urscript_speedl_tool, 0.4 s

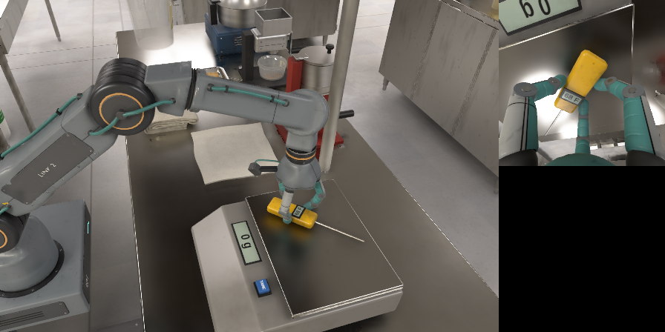R 102 649 613, 0 100 0, 49 0 87, 44, tips 0 -35 147, 23 16 145, -22 16 145. Camera 788, 0 65 76, 100 0 0

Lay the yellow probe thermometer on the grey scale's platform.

speedl(in_tool([-0.001, 0.000, 0.003, 0.00, 0.00, 0.00]), a=5)
rq_move(202)
set_thumb([0.000, 0.000, 0.000])
set_index([-0.002, 0.004, 0.000])
set_middle([0.001, 0.004, 0.000])
